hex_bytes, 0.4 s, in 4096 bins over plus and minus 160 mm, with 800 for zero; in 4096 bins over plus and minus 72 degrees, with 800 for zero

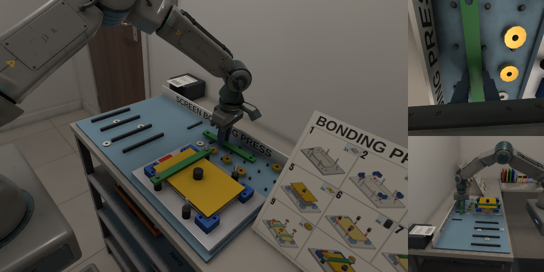R 97 471 652, -4 100 5, -63 1 -78, 21. Base. Camera 1323, 4 58 82, 100 -7 0

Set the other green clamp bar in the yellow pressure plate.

88695A5817FA80C6E8FFB800800800
